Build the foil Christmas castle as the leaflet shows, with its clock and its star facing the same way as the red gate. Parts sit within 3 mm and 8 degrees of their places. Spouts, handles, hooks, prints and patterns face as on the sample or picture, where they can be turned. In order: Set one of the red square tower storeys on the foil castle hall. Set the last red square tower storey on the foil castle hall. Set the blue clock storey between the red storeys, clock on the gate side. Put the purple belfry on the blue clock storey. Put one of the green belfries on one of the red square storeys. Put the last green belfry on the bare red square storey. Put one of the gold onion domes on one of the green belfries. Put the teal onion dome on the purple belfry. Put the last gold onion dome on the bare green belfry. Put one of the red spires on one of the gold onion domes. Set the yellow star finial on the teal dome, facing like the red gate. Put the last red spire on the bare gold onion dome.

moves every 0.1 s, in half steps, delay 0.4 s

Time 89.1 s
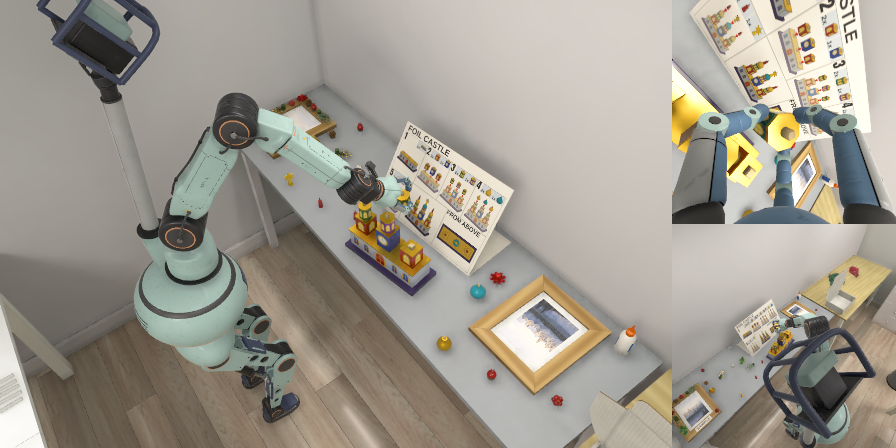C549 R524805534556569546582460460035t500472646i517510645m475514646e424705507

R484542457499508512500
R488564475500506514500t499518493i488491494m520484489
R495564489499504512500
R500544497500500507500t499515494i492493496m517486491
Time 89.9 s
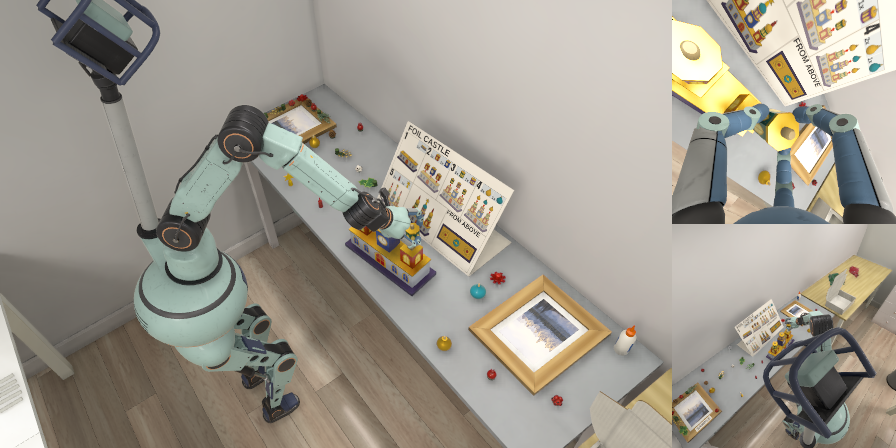C549 R526815511554576536580466450035t500472646i517510645m475514646e429709501

Rt499518492i488492494m519484490
Rt499519492i487491494m520484489
R499502502t499514495i495496498m514487493
R497510505503498502500t499513495
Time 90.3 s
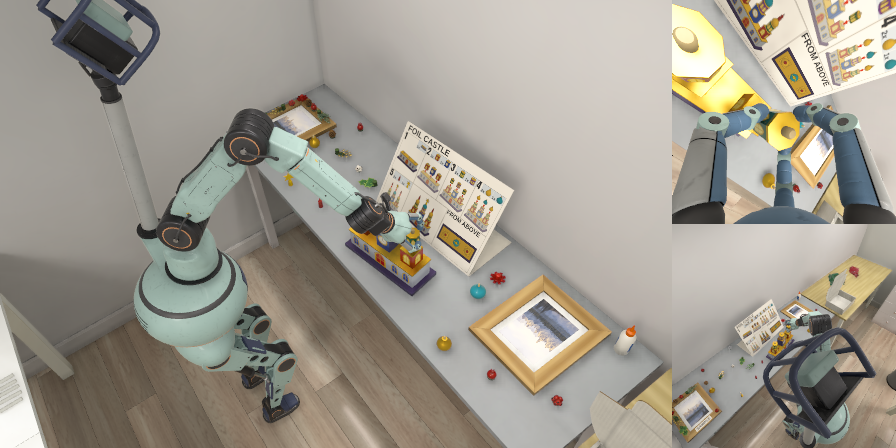C549 R526817511553577536580467450036t500472646i519510645m475515646e430710501

R496518509505496503500t499514495
R498514506t499514494
R499510502
R500506500
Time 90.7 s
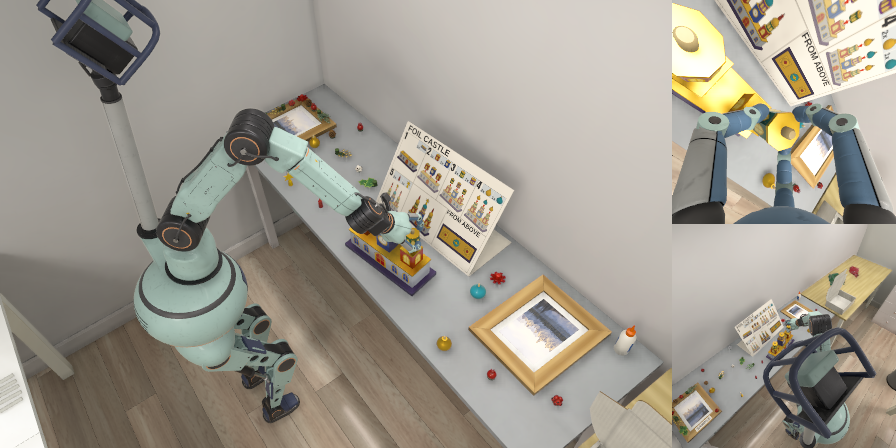C549 R526818511553577536581468450035t500472646i518509646m475515646e431710501

R500506500t499515494i493495497m515486492
R500508500t499517493i490494495m516485491
R499512502t499518493i488492494m518483490
R500512500t499518493i487492494m519482489
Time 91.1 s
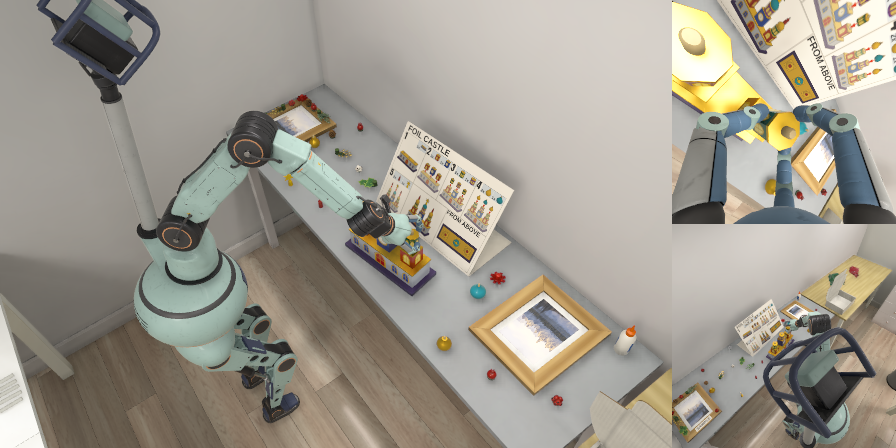C549 R525821512552577538582469451036t500472646i519510646m475515646e432712500

Rt499517493
Rt499517493m517482490
hold
R500508500
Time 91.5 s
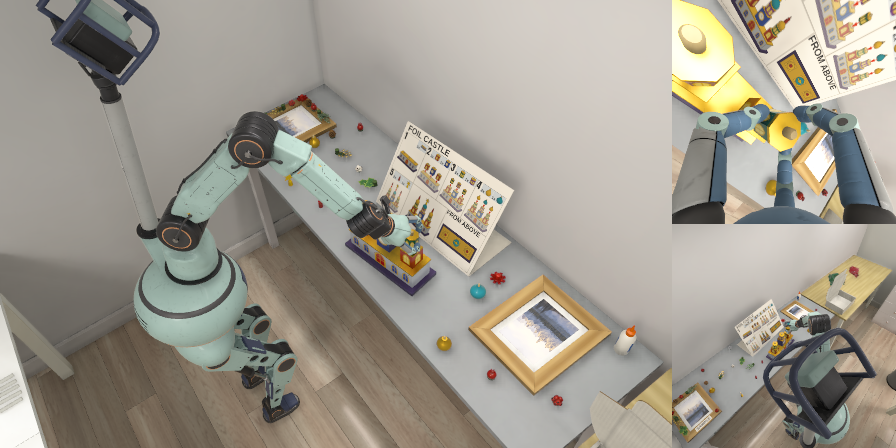C549 R525821512552576538582469451034t500473645i518510645m477516645e433712500

R500502500
R502496501
R502490501500498500500t499517493i488493494m516481490
R500484500501496498500
R501488498501484498500
R501496498500472500500
R501502498500466500500t499517493i490494495
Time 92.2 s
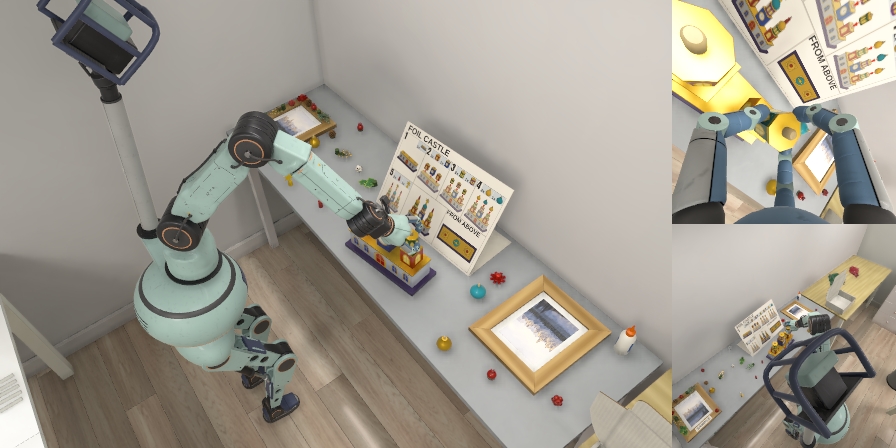C549 R525821512551577538582470451034t500473646i517509645m476515645e432712500

R500502500500464500500
R500500500500464500500
R501500498500464500500
R503500500501464498500
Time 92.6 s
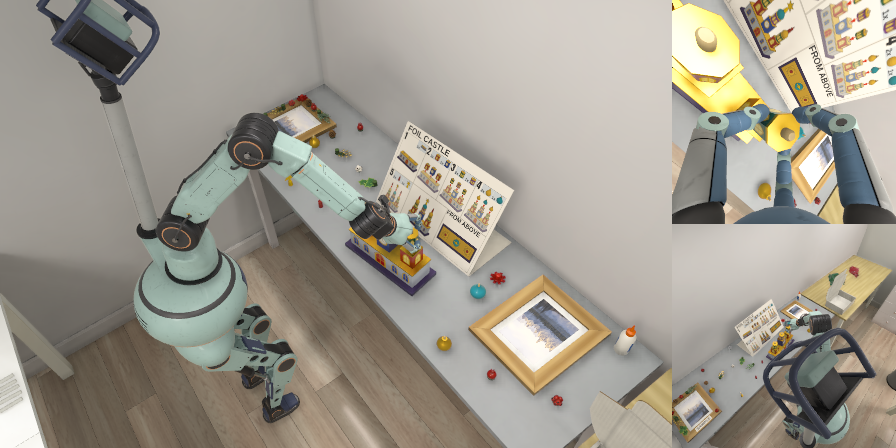C549 R525819512546576546588469464034t500472646i517509645m475514645e434714498

R502500501501466498500
R500500500500466500500t499518493i491494496m518482490
R501500498500466500500
R501502498500470500500
